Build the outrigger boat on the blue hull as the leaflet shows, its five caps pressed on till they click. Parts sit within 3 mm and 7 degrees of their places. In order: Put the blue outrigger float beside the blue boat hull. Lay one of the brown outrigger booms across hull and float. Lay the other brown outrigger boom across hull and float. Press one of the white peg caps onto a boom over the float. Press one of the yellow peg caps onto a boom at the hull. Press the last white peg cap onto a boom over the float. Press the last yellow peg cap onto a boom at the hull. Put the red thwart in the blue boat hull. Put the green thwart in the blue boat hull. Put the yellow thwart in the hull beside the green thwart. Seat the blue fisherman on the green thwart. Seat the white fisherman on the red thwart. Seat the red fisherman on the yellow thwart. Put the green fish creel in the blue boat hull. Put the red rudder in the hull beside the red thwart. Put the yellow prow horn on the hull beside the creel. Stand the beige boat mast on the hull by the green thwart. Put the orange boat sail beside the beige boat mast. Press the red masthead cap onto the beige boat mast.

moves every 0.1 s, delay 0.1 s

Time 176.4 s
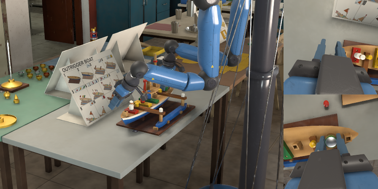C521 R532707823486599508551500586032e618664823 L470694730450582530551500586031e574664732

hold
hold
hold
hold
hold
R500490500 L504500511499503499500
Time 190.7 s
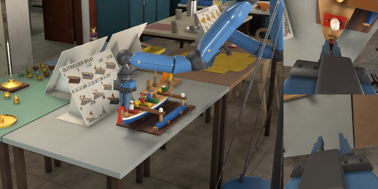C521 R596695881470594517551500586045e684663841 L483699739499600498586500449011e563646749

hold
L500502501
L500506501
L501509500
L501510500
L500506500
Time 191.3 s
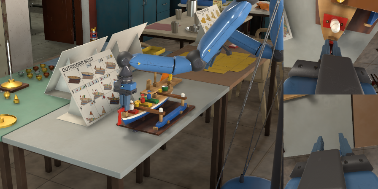C521 R596695881470594517551500586045e684663841 L483703740499600497586500449011e563647749

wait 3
L501500500500500500513
hold
hold
L500499500
hold
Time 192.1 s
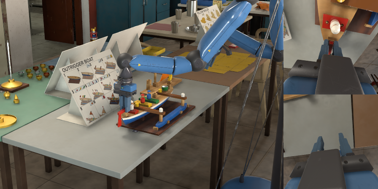C521 R596695881470594517551500586045e684663841 L483704740499600498586500449024e563647749

hold
hold
L500500500
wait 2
R491500503499507499500 L500491500
R482501505498513498500 L500481500
R478501505498516497500 L500475500
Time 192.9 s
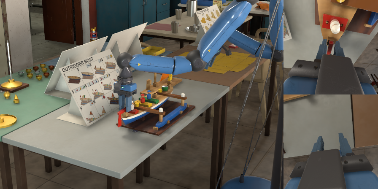C521 R593695882472594518557501582045e678663844 L483701740499600498586500449024e563647749

R479501505498517497500 L500474500
R480501505497517497500 L500476500
R481501505497517497500 L500481500
R482500504497517498500 L501490500
R482500504497517498500
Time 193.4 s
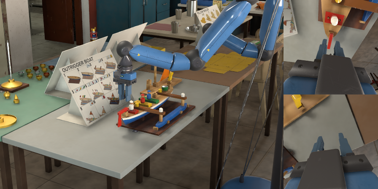C521 R582696885485597521580500559045e662663850 L482689740499600498586500449024e561646749

R482501504497517498500
R483501503496517498500 L500500500
R483500503496517499500
R483500503496517499500
R483501503496517499500
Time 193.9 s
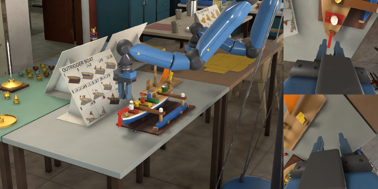C521 R572696887494598518596500530045e647660854 L483688740499600498586500449024e561646749

R482500504497518499500
R482500504497518500500
R482500503496517500500
R482501503496517500500
R481501503496517501500
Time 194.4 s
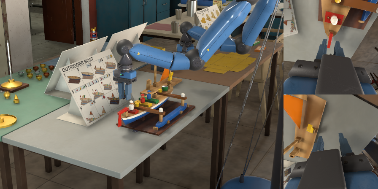C521 R562697889501599511600500496045e634655859 L483688740499600498586500449024e561646749

R480500503496517501500
R480500503496517501500
R479500503496517502500
R478500503496517502488
R478500504497515501500
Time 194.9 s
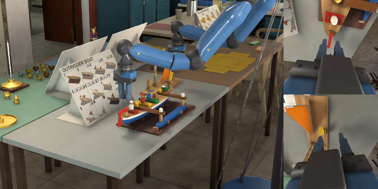C521 R552697891501600504594500466045e626650863 L483688740499600498586500449024e561646749

R480500504498513501500
R488500502499508502500
hold
hold
R501499500
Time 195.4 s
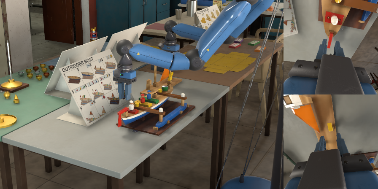C521 R543698892500600500586500449033e619645865 L483689740499600498586500449024e561646749

hold
hold
hold
hold
hold
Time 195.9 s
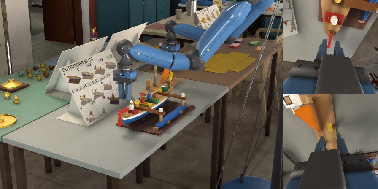C521 R544698892500600500586500449033e619645865 L483688740499600498586500449024e561646749

R501500501
hold
hold
hold
R500512499500500499500
R500525499
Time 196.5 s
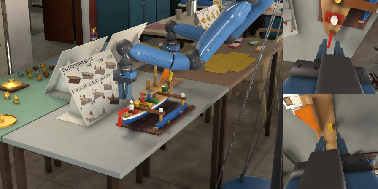C521 R544700893500600500586500449033e619645866 L483688740499600498586500449024e561646749

R500532500
R500534500
R500530500
R500522500
R501511500
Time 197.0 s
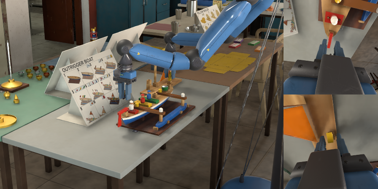C521 R544716893501600500586499449033e617644866 L483688740499600498586500449024e561646749

hold
hold
R500500500499500500474
hold
hold
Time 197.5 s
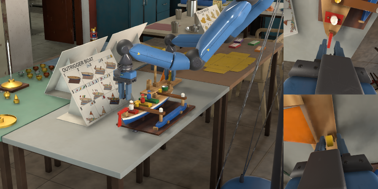C521 R544717893501600499586499449033e617643866 L483688740499600498586500449024e561646749

hold
hold
hold
hold
hold
R500482500
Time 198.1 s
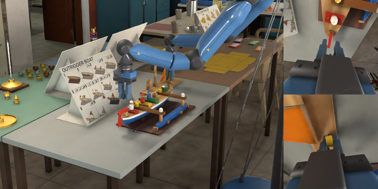C521 R544717893501600499586499449016e617643866 L483688740499600498586500449024e561646749

R500466497
R499464485501500500500
R499469470
R498476460
R497483454
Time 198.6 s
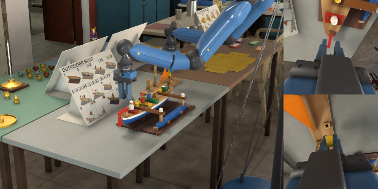C521 R543700881500600500586500449016e620646860 L483688740499600498586500449024e561646749

R497487452501500499500
R497487452
R497487453
R498487453500501500500
R498487453
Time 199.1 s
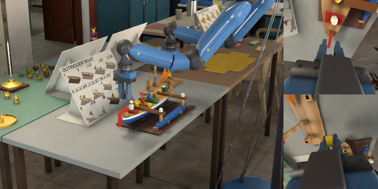C521 R541693855501600502586500448016e619647849 L483688740499600498586500449024e561646749

R497488454500500500500
R497492458
R497498464500500500500
R499508478
R500515492500500500500
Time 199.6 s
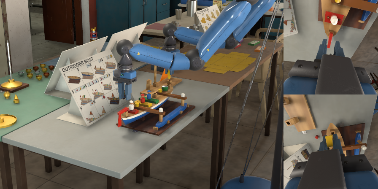C521 R539691834501600503586500448016e617646841 L483689739499600498586500449024e561646749

R500511499
R500503500
hold
hold
R501505500
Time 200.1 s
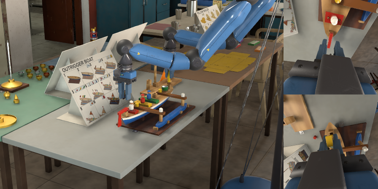C521 R539694834501600503586500448016e617646841 L483688740499600498586500449024e561646749

R502509500501501500500
R501509500
R500506500
R500505500
R501505500
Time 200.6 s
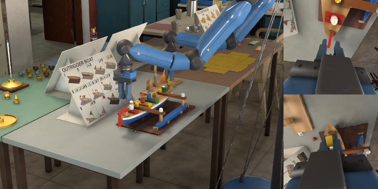C521 R539698834501600503585501448016e618646841 L483688740499600498586500449024e561646749

R501503500
hold
hold
R500503500
R500506500
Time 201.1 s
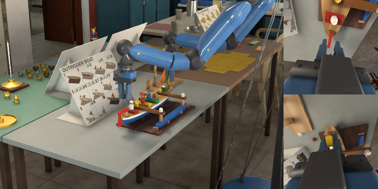C521 R539700834501600503585501448016e618646841 L483688740499600498586500449024e561646749

R500508500
R500509500
R501506500
hold
hold
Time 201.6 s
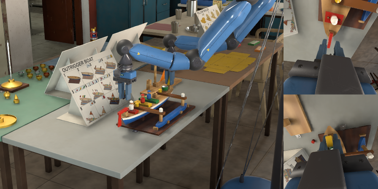C521 R539703834501600503585501448016e618647841 L483688740499600498586500449024e561646749

R500500500500500500513
hold
hold
hold
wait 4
R500491500
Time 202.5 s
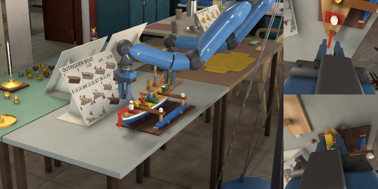C521 R539703834501600503585501448029e618646841 L483688740499600498586500449024e561646749

R500481500
R500473500
R500469501500499500497
R498471506500492500500
R496476512500486499500
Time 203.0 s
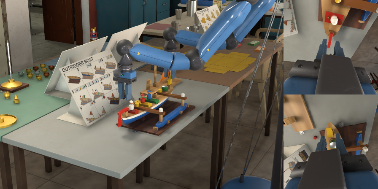C521 R539691834500600503586501450029e617646841 L483688740499600498586500449024e561646749

R494482516500483499500
R493486519500483500500
R493489519499483500500
R493491519499483500500
R493492518500483500500
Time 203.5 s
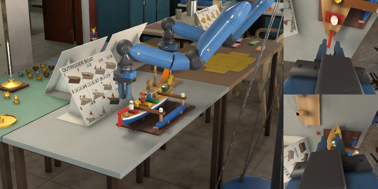C521 R536683843500600503597500477026e613643844 L483688740499600498586500449024e561646749

R493492518500483500500
R493492518500483500500
R493492518500482500500
R494493518500482500500
R494493517500483500500
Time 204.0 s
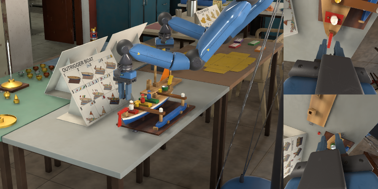C521 R532678854499600502599500514026e609639850 L483688740499600498586500449024e561646749

R494492517500483500500
R494492517500483500500
R493492517500483500500
R493493518500483500500
R493493518499483499500
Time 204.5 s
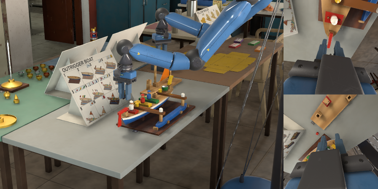C521 R528674864499600501589500546026e605635855 L483688740499600498586500449024e561646749

R493492519499483500500
R493492519500483500500
R493492519500483500500
R493490520500483500500
R493491521500483500500
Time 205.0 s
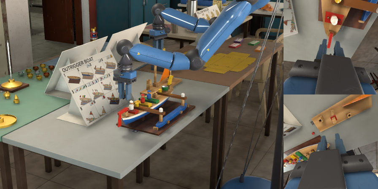C521 R524670874500600500569500572026e600628860 L483688740499600498586500449024e561646749

R492492520500485500500
R494493517500487500500
R497495510500493500500
hold
R500499500501500500500
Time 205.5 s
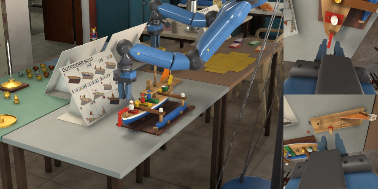C521 R521666883500600500552500586026e597623864 L483688740499600498586500449024e561646749

hold
hold
R501510499
R501520499
R501525499499499500500
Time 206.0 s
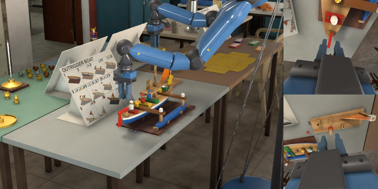C521 R521669882500600500552500586026e598624864 L483688740499600498586500449024e561646749

R500524499
R500521500500500500500
R500516500
R501509500
hold
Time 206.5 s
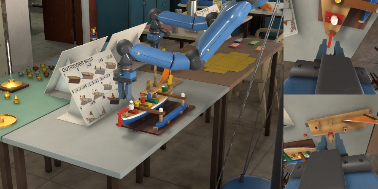C521 R521681882500600500551500586026e599625864 L483688740499600498586500449024e561646749

hold
R500499500500500500474
hold
hold
hold
hold
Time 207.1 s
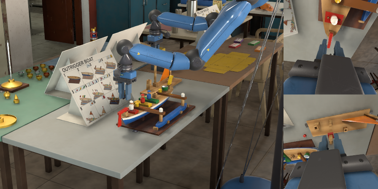C521 R521681882500600500551500586010e599625864 L483688740499600498586500449024e561646749

hold
hold
hold
R500483500
R500466498
R500459489
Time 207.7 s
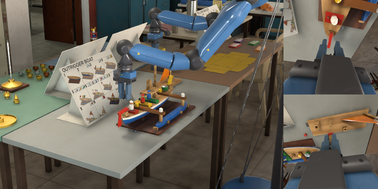C521 R521674882500600500551500586009e599625864 L483688740499600498586500449024e561646749

R500460477500500501500
R498468465501500505500
R497479455501500508500
R497488450500500508500
R497491449499500506500
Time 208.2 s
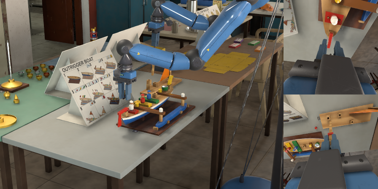C521 R520659862490599501551504586009e600629854 L483688740499600498586500449024e561646749

R498493449499500504500
R498494449499500503500
R499494449498500501500
R499494449
R499494449498500498500
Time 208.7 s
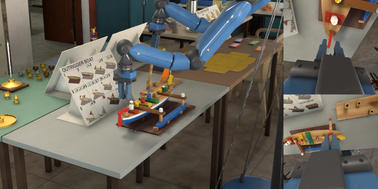C521 R518655833486599499551508586009e600629840 L483688740499600498586500449024e561646749

R500493448499500497500
R501493449500500495500
R501495451500500493500
R501498455501500493500
R501503462501500494500
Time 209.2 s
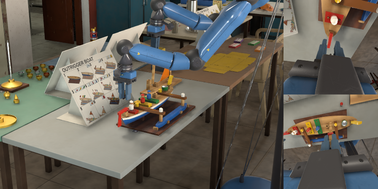C521 R518653806496600500552502586009e594617826 L483688740499600498586500449024e561646749

R501511477500500496500
R500515492
R500511499
hold
hold
